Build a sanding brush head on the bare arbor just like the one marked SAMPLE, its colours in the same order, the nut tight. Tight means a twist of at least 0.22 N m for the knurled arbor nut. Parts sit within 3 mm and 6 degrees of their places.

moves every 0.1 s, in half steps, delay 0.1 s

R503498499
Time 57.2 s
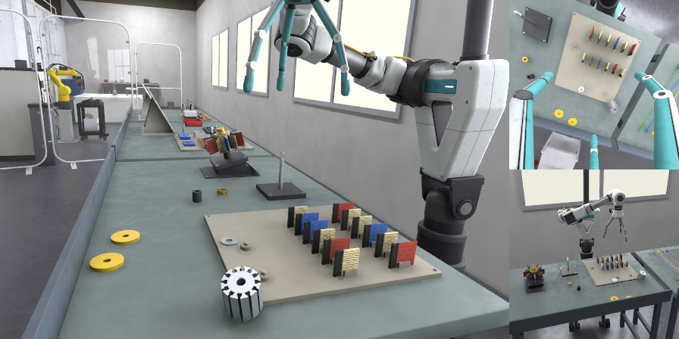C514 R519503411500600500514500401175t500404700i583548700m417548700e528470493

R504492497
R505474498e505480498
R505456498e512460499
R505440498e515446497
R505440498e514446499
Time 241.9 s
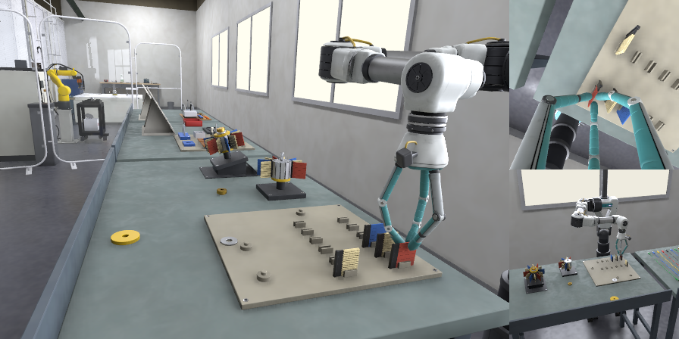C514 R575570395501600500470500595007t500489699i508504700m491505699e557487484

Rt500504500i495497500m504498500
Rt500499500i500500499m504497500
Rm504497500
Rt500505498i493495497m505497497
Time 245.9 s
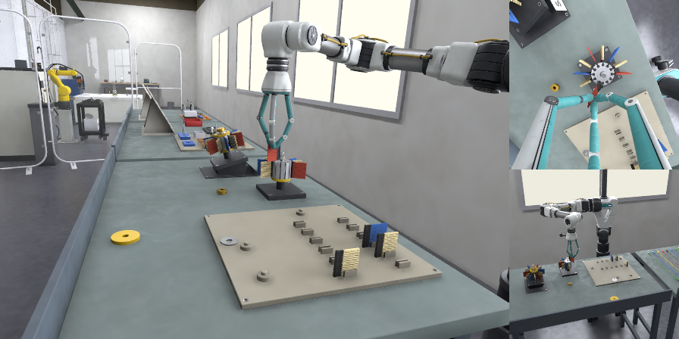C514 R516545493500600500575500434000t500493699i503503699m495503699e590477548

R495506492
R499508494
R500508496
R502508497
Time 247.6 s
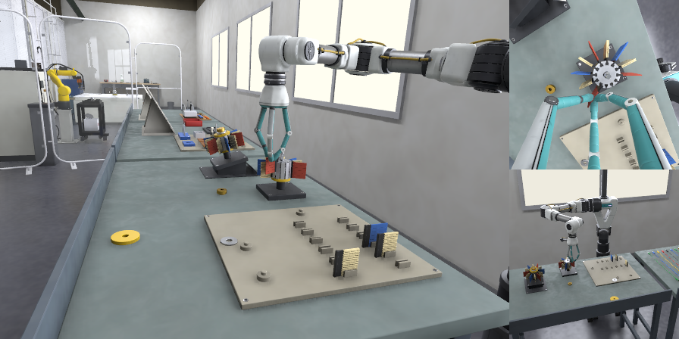C514 R515555493500600502576501436000t500493699i503503699m495503699e588480547

R501514498
Re500496500
hold
hold
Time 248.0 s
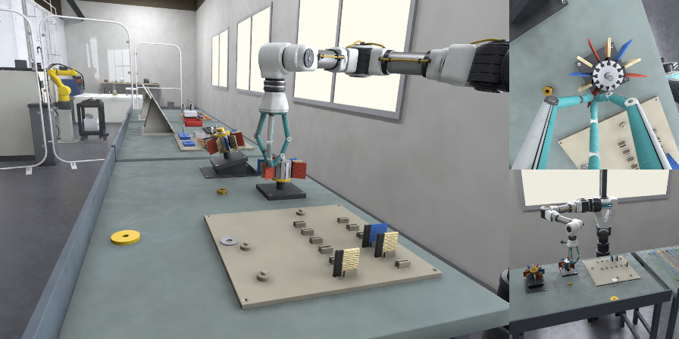C514 R515559493500600502576501435000t500493699i503503699m495503699e588481547

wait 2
Rt500512496i484490493m515491493
Rt500504499i494497498m505497498
Rt500499500i501500500m499500500
Rt500499500i501500500m499501500
Rt500498500i501500500m498501500
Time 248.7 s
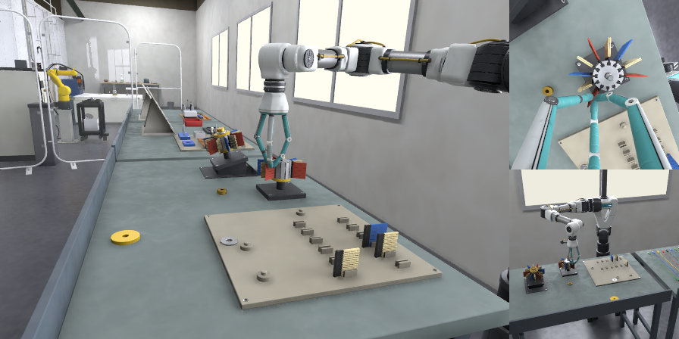C514 R515559493500600502576501435002t500491699i505504700m494504699e588481547

R503494499i502501500
R503470499t500495500i506503500m495503500
R507444493500496500500t500491500i511505499m492504500
R524426466500472500500t500493500i508504500m493504500
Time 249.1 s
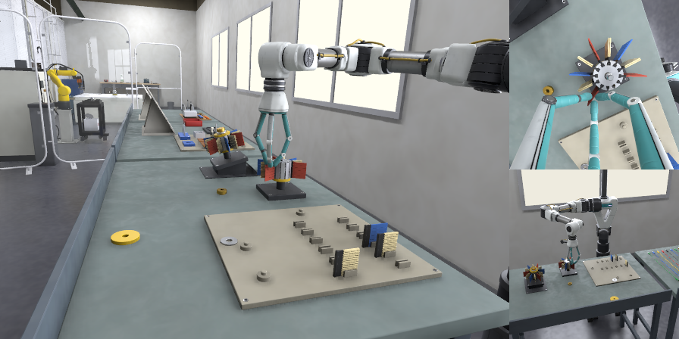C514 R515557493500600502576501435010t500487699i509506700m490506699e588480547

R545428432498444499500t500498500
R568452396499414497500
R586478372499394497500e476490475
R594500358499380497500e471490467
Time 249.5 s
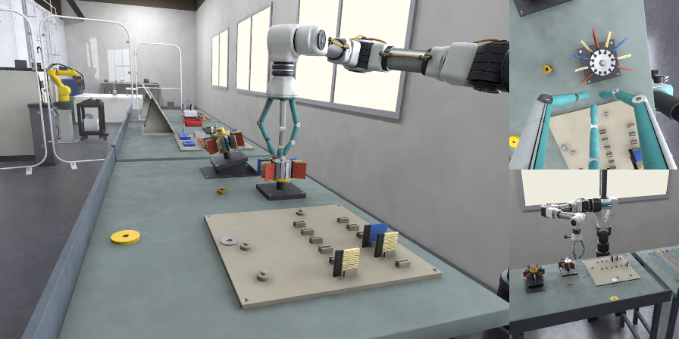C514 R521548483500600501592500460022t500483699i515509700m485509699e587478546

R597508353498376499500t500499500e462490459
R598512352498374499500
R600514353498374499500
R599514350498372499500
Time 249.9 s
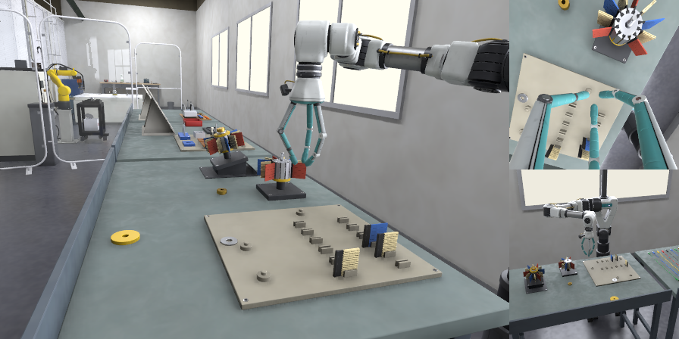C514 R535549460500600501597500524023t500482699i515509700m485509699e582476540

R599514350499372497500e440498422
R599514350499374497500e439498409
R598514352499374497500e439498398
R599514350497374498500e442500386
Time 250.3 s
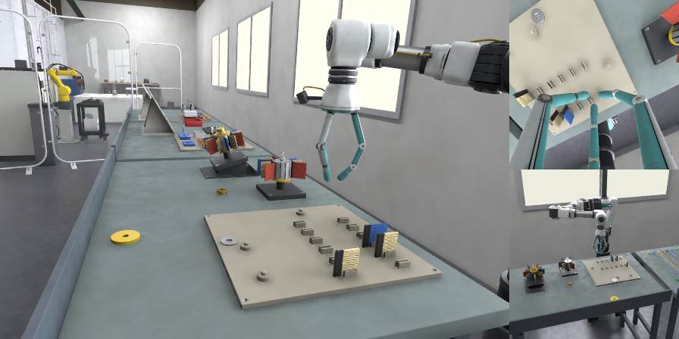C514 R550552438500600501561499579023t500482699i515509700m485509699e572476527

R598514356497378498500
R581516383498400499500
R559516414498426499500
R543518440498448499500
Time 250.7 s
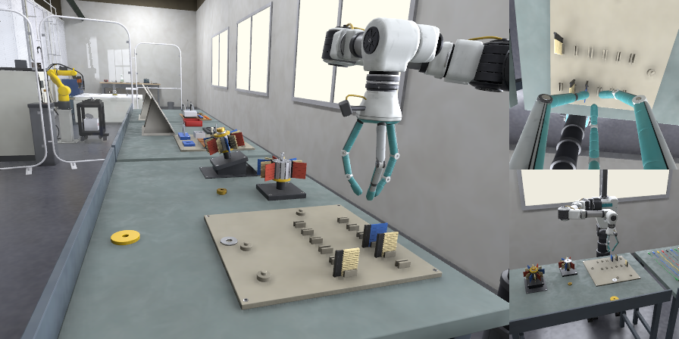C514 R563554417500600501504499600023t500482699i515509700m485509699e563475509

R533518452498458499500
R529518457498464499500e487536461
R525514464498470499500e488592474
R518510476e493600481
